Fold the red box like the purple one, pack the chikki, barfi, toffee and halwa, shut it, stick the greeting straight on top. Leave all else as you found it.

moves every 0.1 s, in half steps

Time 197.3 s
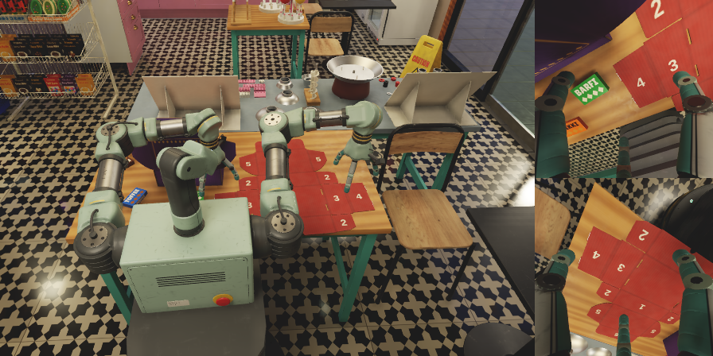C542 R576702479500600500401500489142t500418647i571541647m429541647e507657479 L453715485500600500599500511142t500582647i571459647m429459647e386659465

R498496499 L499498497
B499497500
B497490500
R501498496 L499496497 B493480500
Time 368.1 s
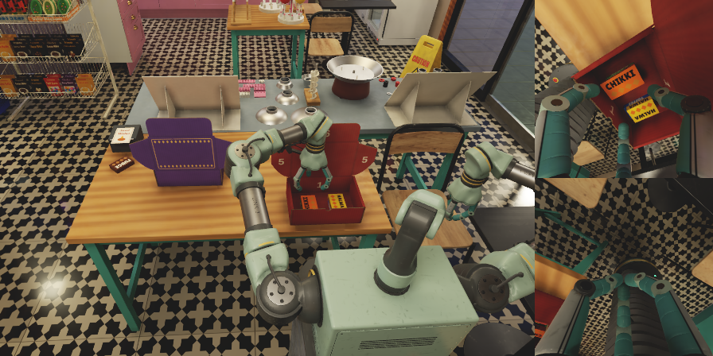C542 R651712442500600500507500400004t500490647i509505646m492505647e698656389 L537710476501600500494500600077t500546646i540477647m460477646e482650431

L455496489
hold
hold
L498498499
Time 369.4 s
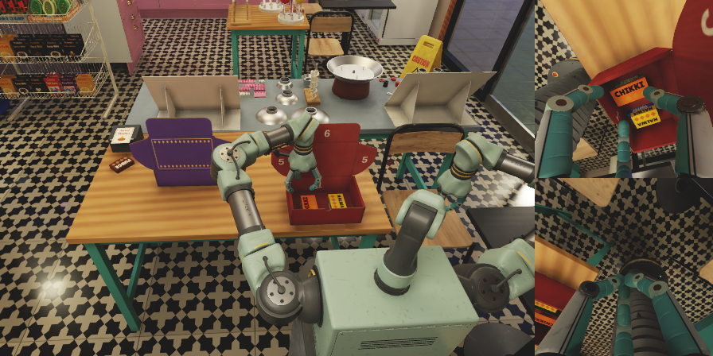C542 R641706447499600506509506401000t500493647i507504647m494504648e694651397 L530710474503600499483501598063t500539646i535480647m466480646e475651428

R427450530512496503500i494496497 L491500489497478493500t500496500i495502500m504502500
R425450532513496502500 L489500488497474493500t500496500i495502500m504502500
R424450530513496502500 L488500485497472493500t500496500i495503500m504502500
R425450532513496502500 L488500485497472493500t500496500i496503500m504502500
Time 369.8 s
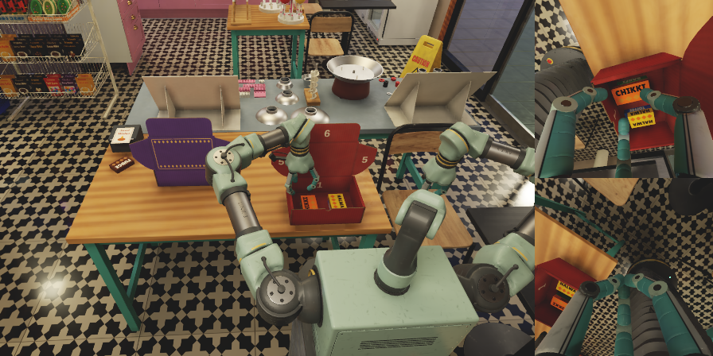C542 R627697453498599513511513402000t500493648i507504647m494504648e686644405 L529710472507600498468504595052t500534646i529483647m470483646e471653427

R425448532512496503500 L487500487497472493500t500496500i496503500m504502500e477524494
R425448532513496502500 L488502485497472493500t500496500i495503500m504503500
R425450532513496502500m506496496e443462538 L488502485497470493500t500496500i495503500m504503500
R425450532513496502500t500505497 L488500485497472493500t500496500i495503500m504502500
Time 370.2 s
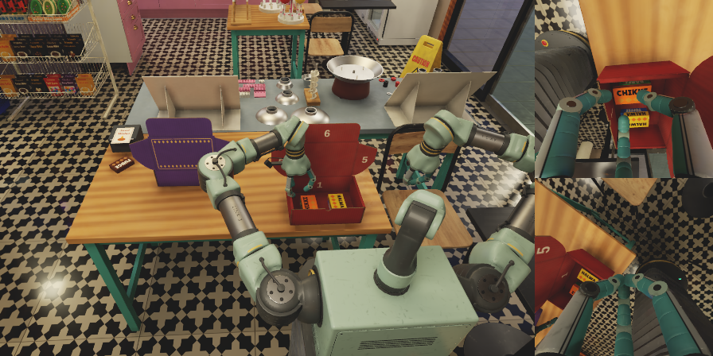C542 R614688459496598521513521403000t500493648i507504647m494504648e677638412 L527711469511599498451507587041t500529646i524486647m475486646e466657426

R425450532512496503500 L487500487497472493500t500496500i495503500m504502500
R425450532512496503500 L487502487497472493500t500496500i495503500m504502500
R425450532513496502500m506497497 L490506486497472493500t500496500i495503500m504502500
R425450532513496502500 L490510486497472493500t500496500i495503500m504502500
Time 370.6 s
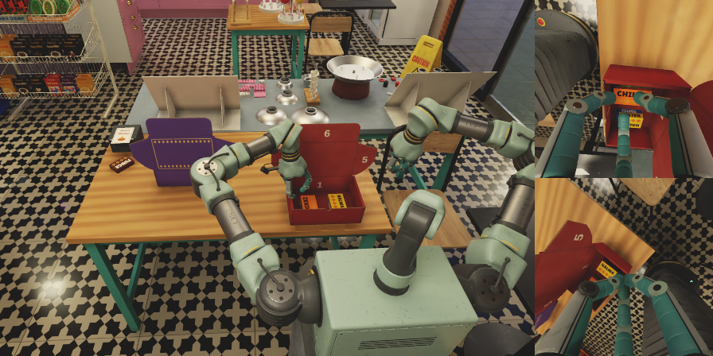C542 R602681465494596527515527405000t500493647i507504647m494504647e666632418 L525711468515599499438510578031t500524646i519489647m479488646e462659424

R425450532513496502500i494497497 L490516486497472493500t500496500i495503500m504502500
R427452530513496502500 L489518488497474493500t500496500i495503499m504503500
R427450530513496502500 L492516487499476494500t500496500i495503499m504503500
R427450530513496502500 L491516489498480496500t500496500i495503500m504503500
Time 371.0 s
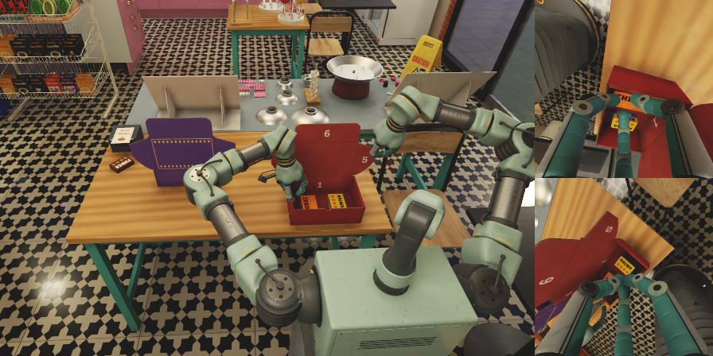C542 R588672471493594534517535408000t500493647i506504647m494504647e654626422 L524715466519598500427514566020t500519646i513493647m483490647e457664421

R429452534512496503500 L496514492499488497500t500496500m504502500
R429454537512496503500 L498514496t500496500i496502500m504502500
R431456541511496502500t500504498 L501514496500498500500t500496500i495503500m504502500
R431458545512496501500i495497497 L501512496500498500500t500496500i495503500m504503500
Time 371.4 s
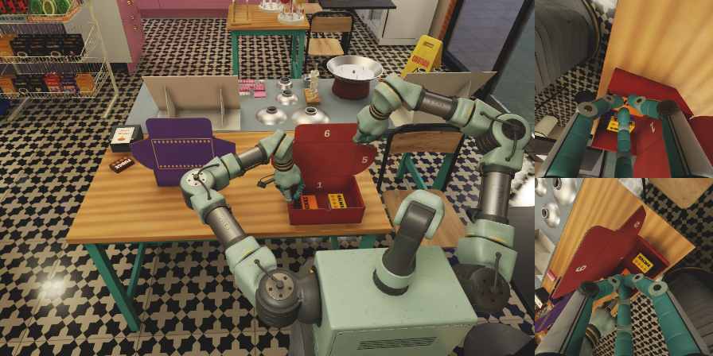C542 R575663478491591541519542411000t500493647i506504647m494504647e641622425 L523718465521598501422516561009t500514646i508495647m488493647e456666421

R439468555 L499512497t500496501i496502500m505503500
R448478566506498502500 L501512498t500496501m505503500
R458486568 L501512498t500495500m505503500
R468492565504500501500 L503514499t500494499m505503499
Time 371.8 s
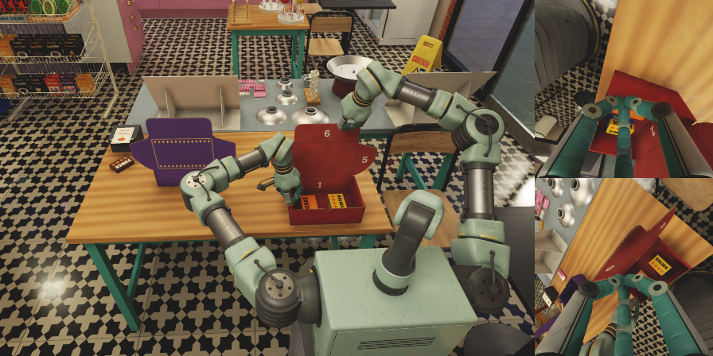C542 R562658491489589544520546413000t500493647i507504647m494504647e627622428 L523720465521598501422516560000t500509648i505497647m492496648e455668421

R475494555 L501514498t500495497i494504496m507503496
R483496546 L501518498t500495497i494504497m507503496
R490498529 L503518499t500491495i489507493m512506492
Rm506497497 Lt500482489i478514484m524513482
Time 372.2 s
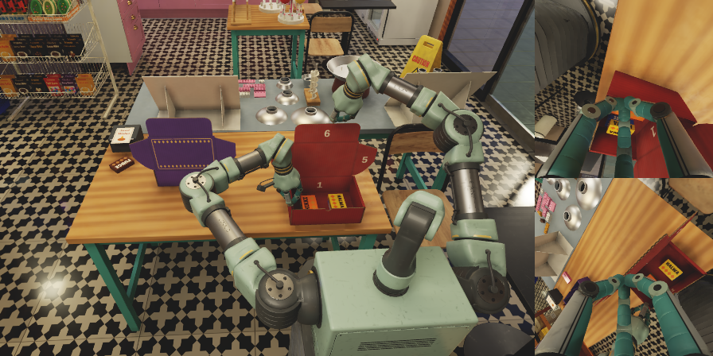C542 R558657499490588546520547414000t500493647i507504647m494504647e618624430 L523721464521598501422516560000t500508647i504497646m492497647e455669420

Lt500473481i469519471m534518469
Lt500475483i468519473m532517472
L502516501t500479487i473517479m528515478
Lt500483490i477514484m524512483
Lt500487493i482512489m519510488
R502500501 Lt500491496i487509493m514507492
R503500502 Lt500494497i492506496m509504495
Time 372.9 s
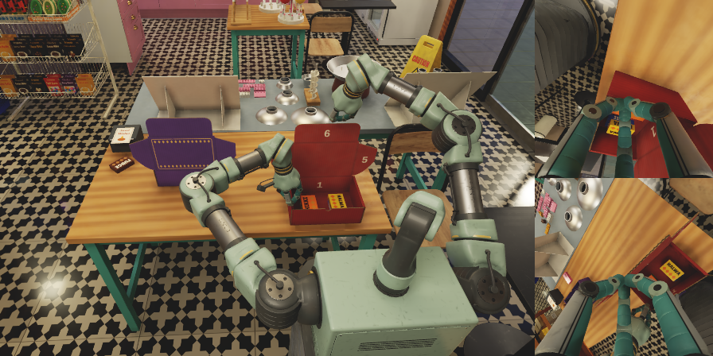C542 R558657500490588546520547414000t500493647i507504647m494504647e617624430 L523721464521598501422516560000t500507647i503497646m492498647e455669420

Li493505496m510504495
Lt500493496i492506495m512505493
Rm505498497 Lt500492496i491507494m513505493
Lt500491496i489508494m514506492
Lt500490495i488509493m515507491
R503506499 Li487509492m516508490
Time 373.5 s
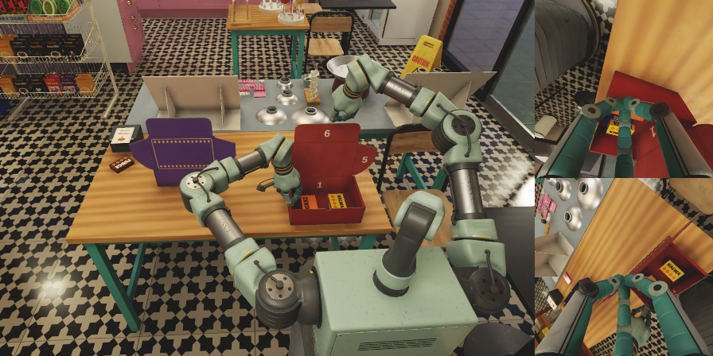C542 R558657500490588546520547414000t500493647i506504647m494505647e617624430 L523721464521598501422516560000t500507646i503496646m492497647e455669420

R504520501 Lt500489494i486510491m517508489
R506530502 Lt500488493i484511490m518509488
R505528503 Lt500487493i483512489m519509488
R503520502 Lt500486492i482512488m520510487
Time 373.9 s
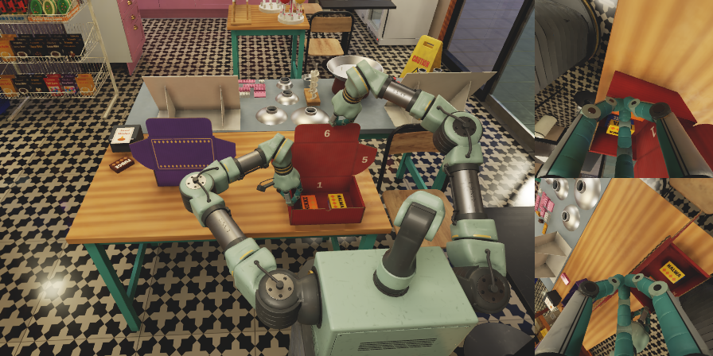C542 R559662500490588546520547414000t500493647i506504647m494504647e619626432 L523721464521598501422516560000t500507646i503497646m492497647e455669420

R502510501 Li481513487m521510486
R502508497t500504497 Lt500485491i480513486m522511485
R503506488 Lt500484491i479514486m523511484
R503506481 Lt500483490i478514484m524512483
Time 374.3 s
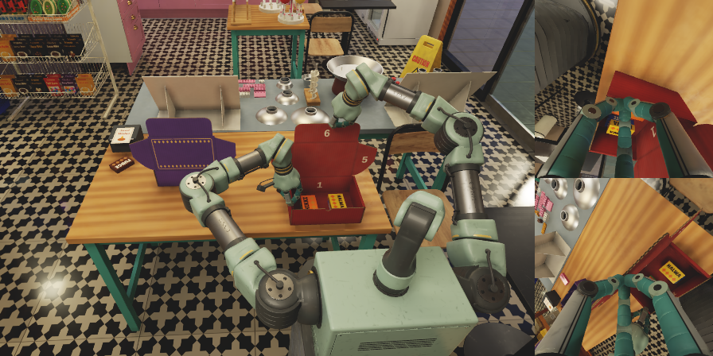C542 R559663500490588546520547414000t500493647i506504647m494504647e620627432 L523721464521598501422516560000t500507646i503497646m492497647e455669420

R503508481t500504498 Li477515483m525512482
R502512482t500513493i484491489m517491489 Lt500485491i480513486m522511485
R503516481502498501500t500522485i473485477m527485477 Lt500489494i485510491m517508490
R502522475502498501500t500526481i469482470m532482470 Lt500493497i490507495m512505494
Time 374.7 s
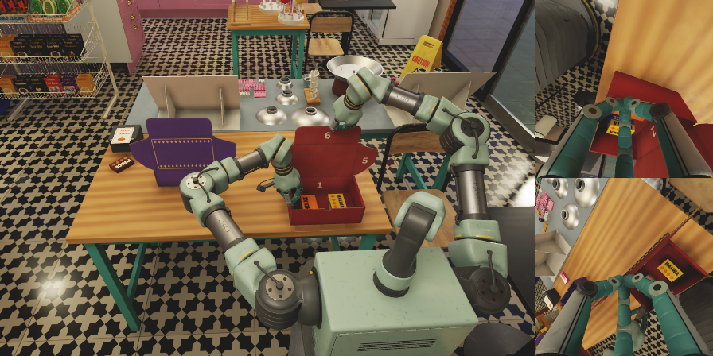C542 R559664495489587548520549415000t500494646i505504646m495503646e624626431 L523721464521598502422516560000t500507646i503497646m492498647e455669420

R504530469502500501500t500526481 Lt500494497i492506496m510504495
R504540466502500501500t500526482 Li493506496
R504552466502500501500 Lt500493496i492506495m512505493
R503568471502500501500i469482472m532482471 Lt500492496i491507495m513505493
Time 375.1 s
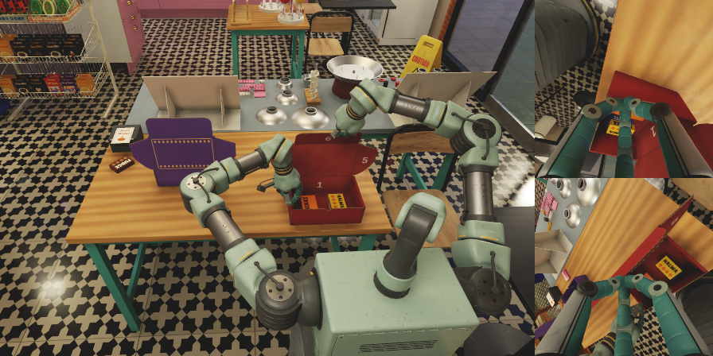C542 R559667489487585551519553417000t500495645i505504645m495503646e630627431 L523721464521598502422516560000t500507646i503497646m492498648e455669421

R503580481503500499500t500526483 Lt500491496i490507494m514506492
R503576488507500500500 Lt500490495i489508493m515506491
R503572492509500501500t500525484i470482474m531482473 Lt500489494i488509492m516507490
R502572497511500502500t500522487i474484479m527483478 Lt500489494i485511491m517508489
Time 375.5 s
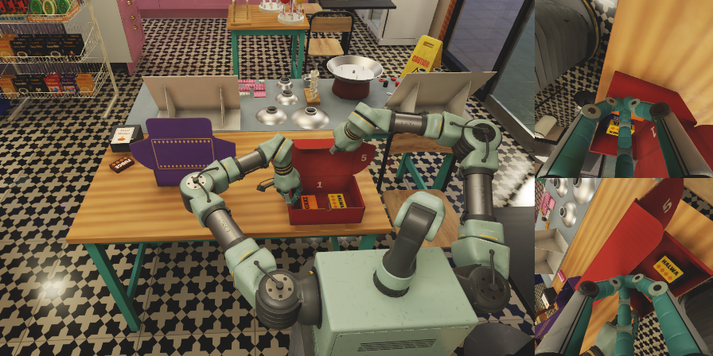C542 R560680486487582555519557420000t500496646i505504646m495504646e634632433 L523721464521598501422516560000t500507646i503496646m492497648e455669420

R502572504512500503500t500518490i478486484m523485483 Lt500488493i484511490m518508488
R502570511512500503500t500514493i483489488m518488488 Lt500487493i483512489m519509488
R502566516512500503500t500510495i486491491m514490491 Lt500486492i482512488m520510486
R502540508509500501500t500512494i485490490m516489490 Li481513487m521510486
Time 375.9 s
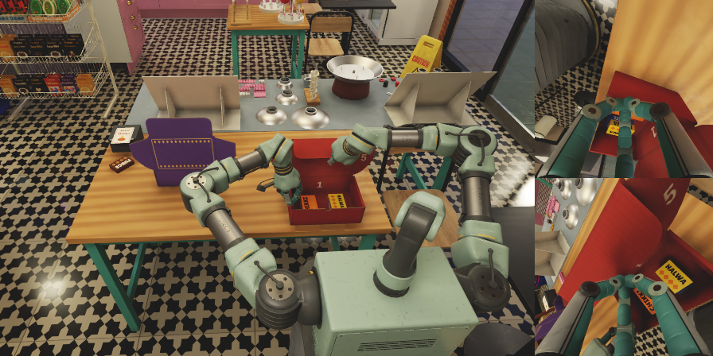C542 R560692488485577562518563425000t500495647i506505647m494504647e636640436 L523721464521598501422516560000t500507646i503497646m492498647e455669420

R503498488t500513493i484490489m517489488 Lt500485491i480513486m522511485
R504452473t500514492i483489488m518488487 L502502501500500500500t500484491m523511484
R504424466t500515491i482489487m519488486 L498476503502502497500t500483490i478514484m524512483
R514414459497500505500t500516491i481488487m520487486 L483454508513508485500
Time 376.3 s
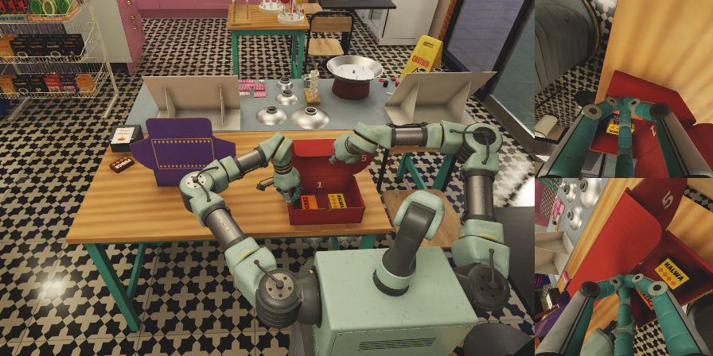C542 R560684484485577562518564425000t500495647i506504647m495504647e637636434 L522719465522597502422517561000t500507646i503497646m492498647e455668420

R530416441493498514500t500516490i480487485m521487484 L458436512529520469500i480513484m523511483
R563444439485494529500t500515491i481488487m519488486 L436442517540530452500i479514483m524511482
R597490457477492545500t500516491i480488486m520487485 L426452520547534445500t500482489i478514482m525512481
R625534483468490558500t500517490i479487485m521486484e682628452 L424464526546536442500t500481488i477515481m526512480
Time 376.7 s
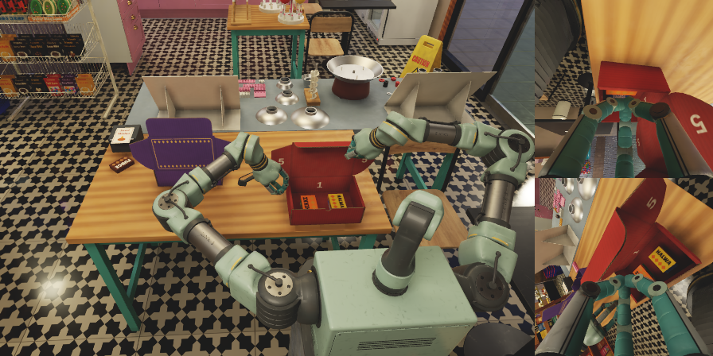C542 R571677475468578554508559419000t500495647i506504647m495504647e654637428 L512709469551584518440520578000t500507646i503497646m492498647e441673408

R639554502463488565500t500518489i478487484m522486483e679648433 L427468530548536443500i477515480m527513480
R640558508462486566500i478486483m523485482 L429470541548536443500t500483489i479514483m524512482
R635558512462486566500t500519488i477486482m524485481 L430468557548534443500t500489493i487509490m516507489
R617552524466488564500t500520488i476485481m525484480 L440472571546530447500t500496497i495504496m508502495
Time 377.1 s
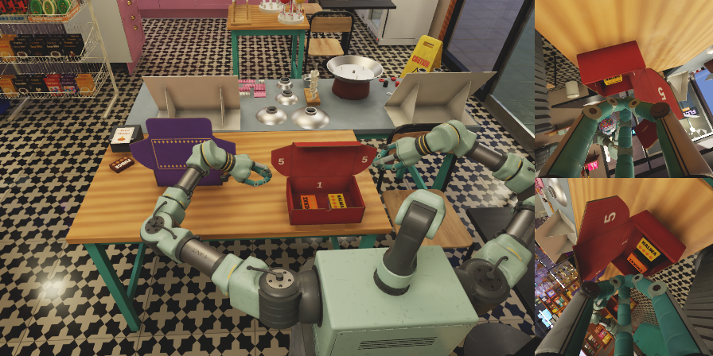C542 R595687476434568531495538408000t500495647i506504647m495504647e683662414 L499703478581554524465511593000t500507646i503497646m492498647e433684397

R588544545471492557500t500518489i478487483m523486482 L456478576538526455500t500498498i497502498m505501497
R562536561475492551500t500511494i486492491m515491490 L470484576532522464500t500498498i497502498
R545534569476492546500t500504497i495497496m506496496 L482488570524518472500m505502497
R537532571478492543500t500503498i496497497m505497497 L495492554517510482500
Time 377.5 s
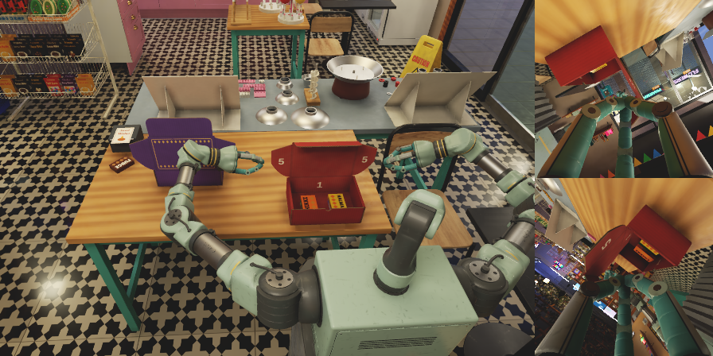C542 R607694487414547518491519402000t500494647i506505647m494505648e686677412 L494700491593530519480500598000t500509646i504496646m491498647e443689408

R531530572478492540500i496497497 L504492541511506491500
R527526571480492537500m505497497 L507494529506502495500t500497499
R510520567484494530500t500504498 L506496516
R496514560490496522500 L503498507501500498500i497502498
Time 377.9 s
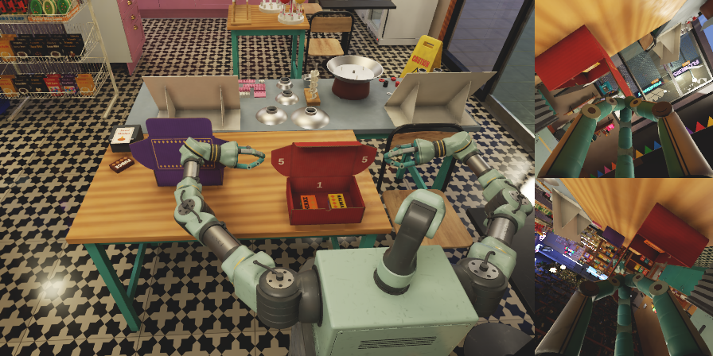C542 R610699500405529508493505400000t500494647i507505647m494505648e674684423 L495699497595526519481497598000t500509646i504496646m491498647e450687415

R490504537 L501498498
hold
Rt500503498
hold
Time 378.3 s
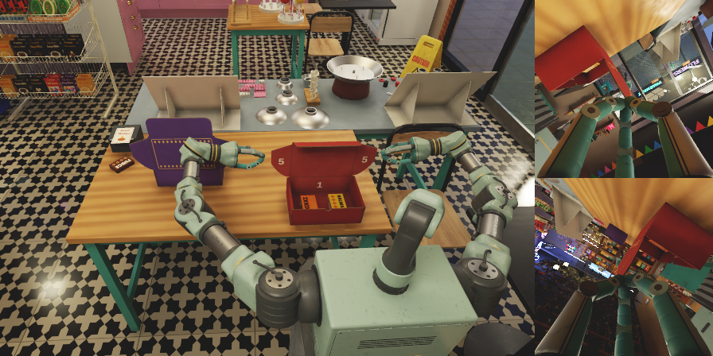C542 R609699504404526507493504400000t500493647i507504647m494505647e667684428 L495699497595526519481497598000t500509646i504496646m491498647e451687416

hold
hold
Rt500504498
R496498495
R496496492 L503498495
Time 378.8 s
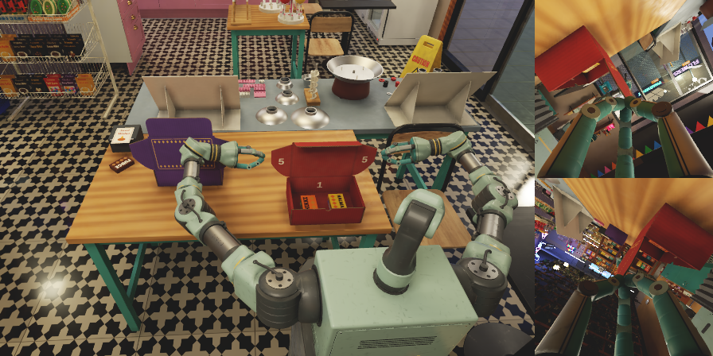C542 R609699504404526508493504400000t500493647i507504647m494504647e667684428 L495699497595526519481497598000t500509646i504496646m491498647e451687416

hold
hold
hold
R485498497 L517496497
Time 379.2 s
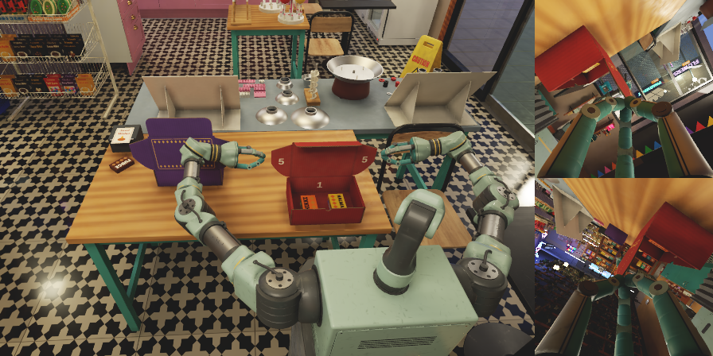C542 R609699503404526508493504400000t500493647i507504647m494504647e668684428 L496699497595526519481497598000t500509646i504496646m491498647e451687416

R473498496 L529494496
R469498496 L536494498
R475496495 L528496497
R482496495m505498497 L518498498
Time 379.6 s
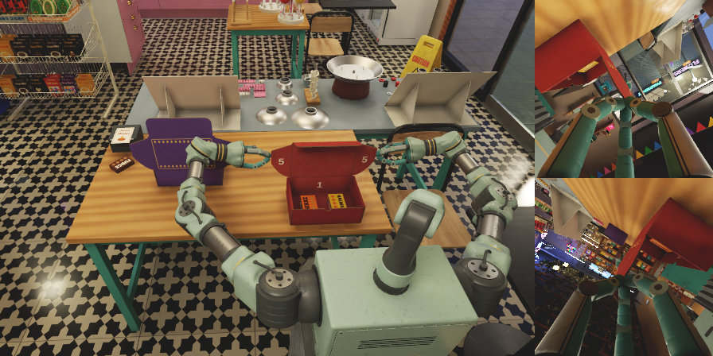C542 R604699503404526508493504400000t500493647i507504647m494504647e667685428 L501699497595526519481497598000t500509646i504496646m492499646e451689416

R487496494 L513498495
R488498485 L510498485i497502498m504501498
R489498473 L510498475
R490500462t500504498 L512500465m503500499
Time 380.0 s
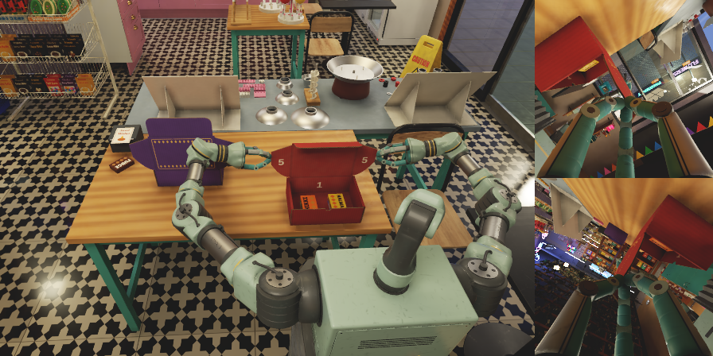C542 R604699501404526508492504400000t500493647i507504647m495503646e669686426 L502699495595526519481497598000t500509646i505496646m492500645e449690414

R487500455t500503498 L515500457
R483502450i496498498 L519502450
R479504445m503500499 L523504448
R477504448i496498497 L528504451
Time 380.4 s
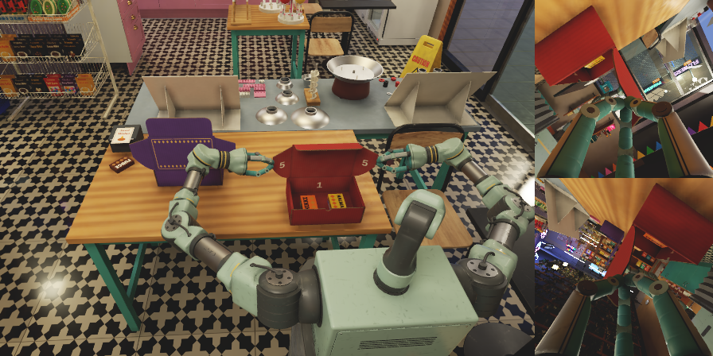C542 R602699493404526508492504400000t500493646i507504647m494505646e676688420 L504699487595526520481497598000t500509646i504496646m492499646e443693406

R475502454t500503498 L529502457i495503498m503500499
R469500460t500511493i484491489m515492489 L535500463t500489493i484510489m515507490
R465500462t500513492i483490488m517491488 L540500466t500485490i479513484m520510485
R460498466t500507496i490494494m510495494 L545498470t500491494i486509490m513506491
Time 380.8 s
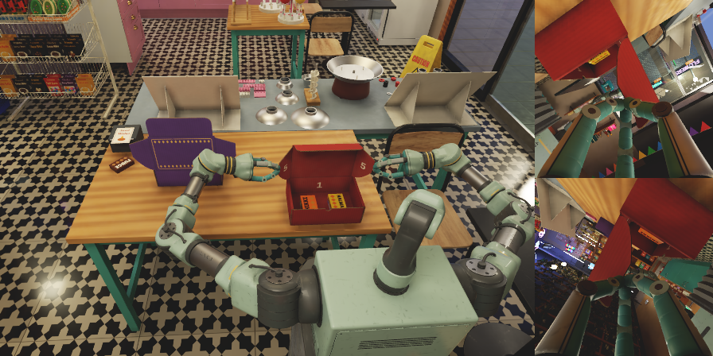C542 R597700486404526508493504400000t500494645i507504646m495505646e680690416 L510700481595526519481497598000t500507645i503496646m492499645e439696402

R457496471t500501500i497498499m502499499 L547496474t500495498i492506495m508503496
R452494477 L548494482t500503501i500502499m501498500
R451494484t500501499i497498498 L551494489t500499499i496504497m505500498
R447494488t500505497i493495495m507496496 L554494495i495505496m506500497
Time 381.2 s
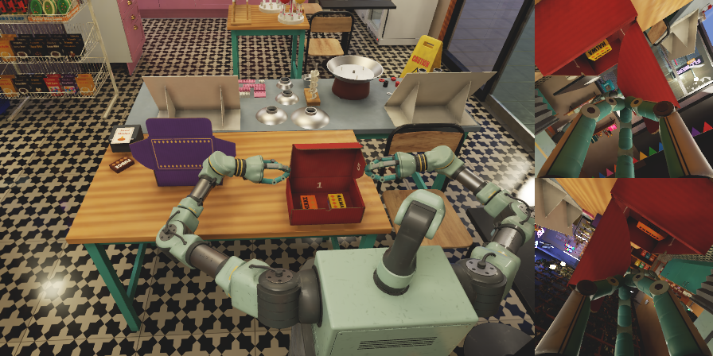C542 R589699482404526508493504400000t500493646i507504646m494505646e680690416 L519699478595526519481497598000t500509645i504496646m491499645e439697401

R448494494i492495494m508496495 L552494502t500496498i493506495m508501496
R463494497t500507496i491495494m509495494 L536494500t500495498i492506495m509502496
Rt500502499i497498499m503499499 L517496500t500494497i491507494m510502495
Rt500496501i502501501m497502501 Lt500493497i490507493m511503494
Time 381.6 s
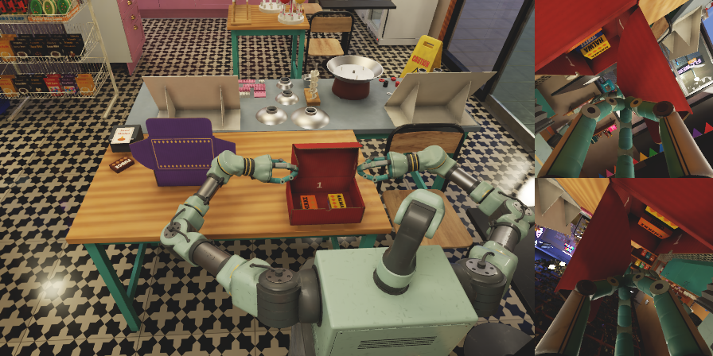C542 R583699482404526508493504400000t500493645i508504646m494505646e678691418 L524699479595526519481497598000t500509645i503497646m492499645e442698404

Rt500497501i501500501m498501501 Lt500493496i489508492m512504493
Ri499499501m499500501 Lt500495497i492506494m509502495
Ri498499500m501499500 Lt500500501i498503498m503498499
Rt500500501 Lt500500501
Rm502498500 Lt500499500m503499499
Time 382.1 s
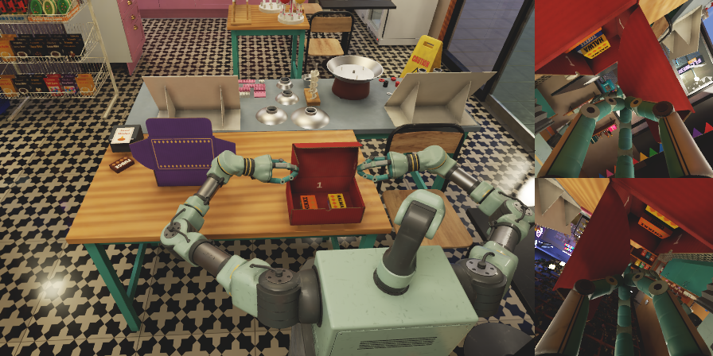C542 R583699482404526508493504400002t500491646i508504647m493505647e678691418 L524699478595526519481497598000t500509646i504496646m491498645e442698404

R500498500t500500498i494497496m505497496 L500498500t500500499
Rt500511492i481489486m518490487 Lt500497498i494505496m506502497
Rt500520486i471483475m528484475 Lt500499499i497503498m503500499
Rt500520487i472484475m527485476 Lt500499500
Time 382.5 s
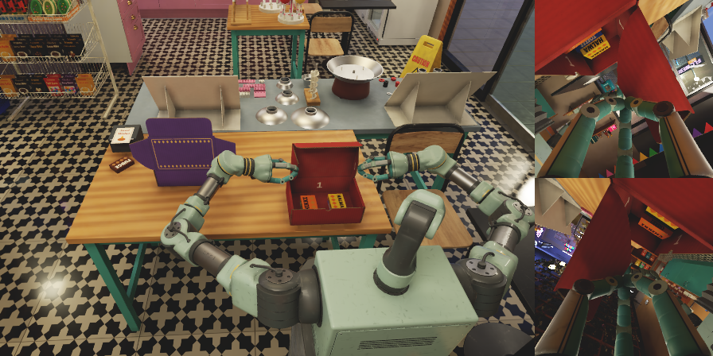C542 R583699482404526508493504400000t500493644i506501645m496503645e678691418 L524699479595526519481497598000t500509645i504496646m491498645e442698404

Rt500513491i479489483m519489484
Rt500506496i487493491m511494492
R509500494t500503497i491495492m507496493 L492498494t500502500i500502499m501498499
R526502491t500489501i506504499m492504500 L475502488t500512501i512495501m491492501
R549504488t500473503i524514502m475514503 L452504482502500501500t500521501i524488501m480486501
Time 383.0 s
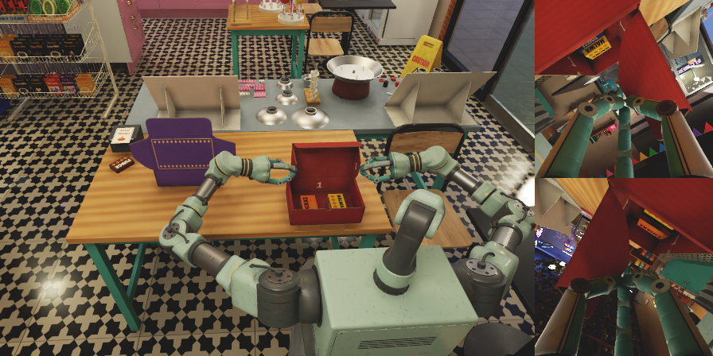C542 R586699482404526508493504400005t500487643i509503644m492504644e679691417 L522699478595526519481497598012t500515646i510494646m487493646e441698403

R569502491503498499500t500474503i529517503m471517503 L432502483504502501500t500524501i526485501m477486501
R571498502516490494500t500475502i523513502 L428498495516512508500t500521500
R559492520540474484500i511507500m489506500 L441492513537526520500t500513500m492495500
R538488533557462476500t500496500i503503500m497502500 L458488530555538530500t500504500
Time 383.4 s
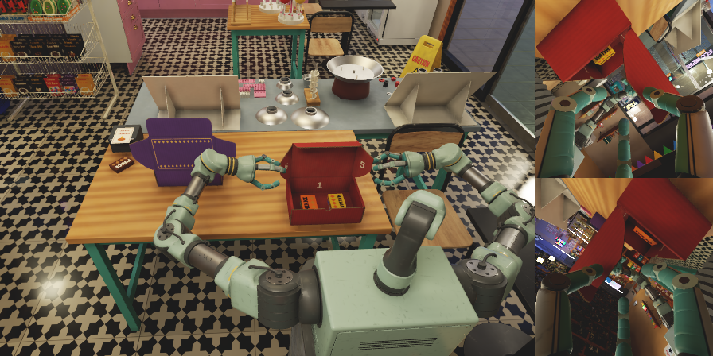C542 R597699483405531503503519402064t500458647i535518647m466519647e681689415 L510699478594531514492481598060t500540646i532482647m468482646e438695401

R524486540565456472500t500502500i500501500 L470486537563544535500t500498500
R517486538569456469500t500504500i499500500m501500500 L477486538565546537500
R516484537571456471500 L481484535566546538500
R515484535571454471500t500502500i499500500m501499500 L482484534567544536500
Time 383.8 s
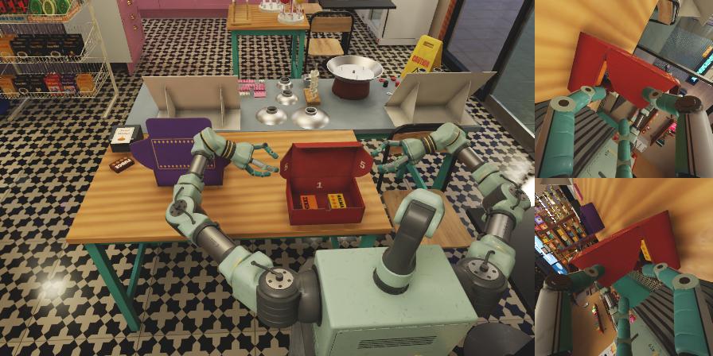C542 R601698491412548494535554423061t500461647i534518647m467520647e672681425 L505698485587548504526447580059t500537646i533481647m468482646e446684412

R514484536571454471500i499500500 L482482534567544536500
R502484543562460472500i499500500 L492486543560540533500
R482486555548470479500t500501500i498500500m501499500 L511488556547532527500
R462490552531480487500 L532490556529520517500
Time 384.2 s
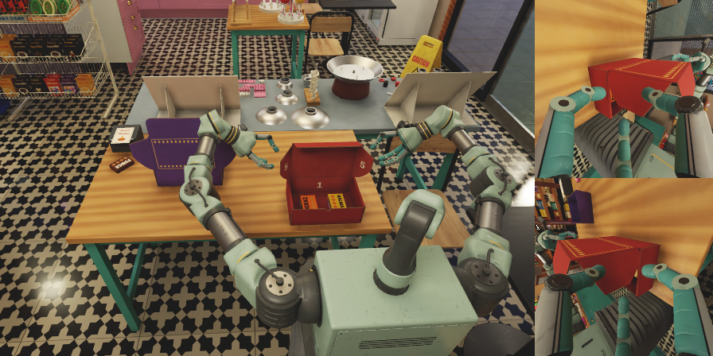C542 R601696500422563495558569457059t500463647i533519647m467519647e662671432 L504696494578563504553431549059t500537646i533481647m468482646e455673421

R451494537m501500500 L545494540
R448496516 L550496522
R447496500 L552496506
R448496494 L552496499
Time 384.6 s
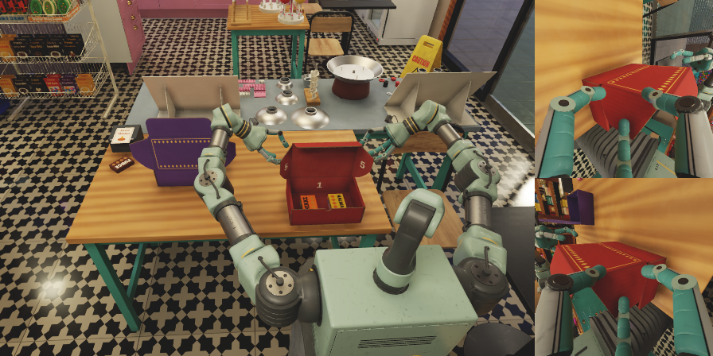C542 R592696503424564495561569461058t500463647i532519647m468519647e652669437 L513696499576565504556431546059t500537646i533481647m468481646e464670426

R452498492 L548498496
R460498492 L542498495501500498500
R466498489m499499500 L533498494i499500500
R479498488504500501500 L522498489504500501500
